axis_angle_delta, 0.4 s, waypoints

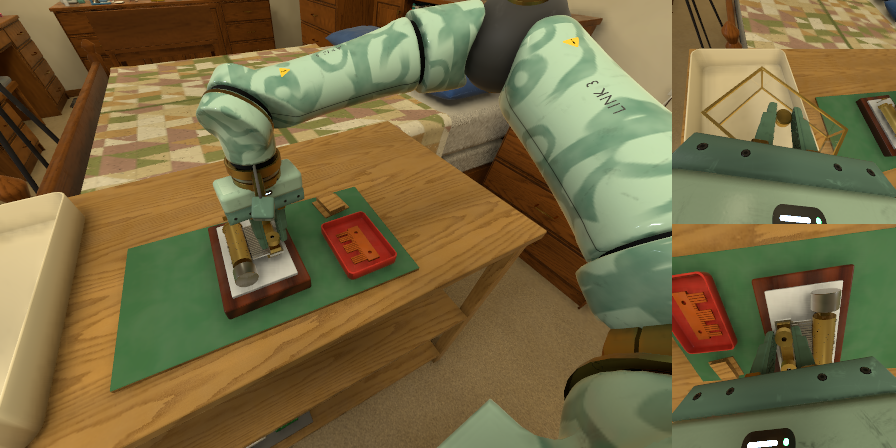R 521 -109 889, 0 0 -100, 0 100 0, 23. L 608 325 993, 74 -36 -57, -44 -90 0, 21. Base. Head -31 45. Camera 206 -42 1223, 60 -37 -71, -52 -86 0

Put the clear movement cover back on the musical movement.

right position: 0.0 0.0 0.0; rotation: 0.00 0.00 -1.00 52.7; gripper: 1.3
left position: 0.0 0.0 0.1; rotation: -0.16 -0.99 0.01 0.1; gripper: 0.0
base: 0.0 0.0 0.0
